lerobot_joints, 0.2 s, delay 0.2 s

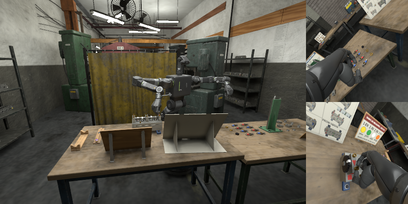R joints 69 110 -80 134 49 -72 91, 284 -511 140, 1 0 -100, 57 -82 1, 7, tips 17 32 106, 20 62 107, 7 45 70, -10 41 62, -22 41 56. L joints 43 88 -34 113 103 -57 -19, 412 360 204, 5 -5 -100, -77 63 -7, 12, tips 17 -28 107, 18 -66 108, 6 -43 74, -10 -40 66, -22 -39 60. Torso joints 288. Base. Camera 1312 -1234 590, -81 53 -26, 55 84 -1
{"right_j1.pos": 69.2, "right_j2.pos": 110.4, "right_j3.pos": -79.8, "right_j4.pos": 133.8, "right_j5.pos": 49.0, "right_j6.pos": -72.4, "right_j7.pos": 90.6, "right_grip.pos": 7, "right_thumb_x.pos": 16.8, "right_thumb_y.pos": 31.6, "right_thumb_z.pos": 106.1, "right_index_x.pos": 20.0, "right_index_y.pos": 62.0, "right_index_z.pos": 107.4, "right_middle_x.pos": 6.6, "right_middle_y.pos": 44.8, "right_middle_z.pos": 69.6, "right_ring_x.pos": -10.2, "right_ring_y.pos": 41.4, "right_ring_z.pos": 62.1, "right_little_x.pos": -21.9, "right_little_y.pos": 41.0, "right_little_z.pos": 56.0, "left_j1.pos": 42.7, "left_j2.pos": 88.0, "left_j3.pos": -34.4, "left_j4.pos": 112.7, "left_j5.pos": 103.2, "left_j6.pos": -56.8, "left_j7.pos": -18.6, "left_grip.pos": 13, "left_thumb_x.pos": 17.4, "left_thumb_y.pos": -27.6, "left_thumb_z.pos": 106.7, "left_index_x.pos": 17.6, "left_index_y.pos": -65.9, "left_index_z.pos": 108.2, "left_middle_x.pos": 6.3, "left_middle_y.pos": -43.4, "left_middle_z.pos": 74.1, "left_ring_x.pos": -9.7, "left_ring_y.pos": -40.0, "left_ring_z.pos": 66.4, "left_little_x.pos": -21.7, "left_little_y.pos": -38.8, "left_little_z.pos": 59.8, "t1.pos": 287.7, "forward.pos": 0.0, "left.pos": 0.0, "turn_left.pos": 0.0}

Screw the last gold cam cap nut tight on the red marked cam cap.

{"right_j1.pos": 69.2, "right_j2.pos": 110.4, "right_j3.pos": -79.8, "right_j4.pos": 133.8, "right_j5.pos": 49.0, "right_j6.pos": -72.4, "right_j7.pos": 90.6, "right_grip.pos": 0, "right_thumb_x.pos": 10.5, "right_thumb_y.pos": 38.7, "right_thumb_z.pos": 105.1, "right_index_x.pos": 25.6, "right_index_y.pos": 52.8, "right_index_z.pos": 106.7, "right_middle_x.pos": 6.6, "right_middle_y.pos": 44.8, "right_middle_z.pos": 69.7, "right_ring_x.pos": -10.2, "right_ring_y.pos": 41.4, "right_ring_z.pos": 62.3, "right_little_x.pos": -21.2, "right_little_y.pos": 41.1, "right_little_z.pos": 55.1, "left_j1.pos": 42.6, "left_j2.pos": 88.1, "left_j3.pos": -34.4, "left_j4.pos": 112.8, "left_j5.pos": 103.2, "left_j6.pos": -56.7, "left_j7.pos": -18.6, "left_grip.pos": 13, "left_thumb_x.pos": 17.3, "left_thumb_y.pos": -27.6, "left_thumb_z.pos": 106.7, "left_index_x.pos": 17.9, "left_index_y.pos": -66.1, "left_index_z.pos": 108.0, "left_middle_x.pos": 6.3, "left_middle_y.pos": -44.0, "left_middle_z.pos": 73.5, "left_ring_x.pos": -9.7, "left_ring_y.pos": -40.0, "left_ring_z.pos": 66.4, "left_little_x.pos": -21.6, "left_little_y.pos": -38.7, "left_little_z.pos": 59.8, "t1.pos": 287.7, "forward.pos": 0.0, "left.pos": -0.1, "turn_left.pos": 0.0}
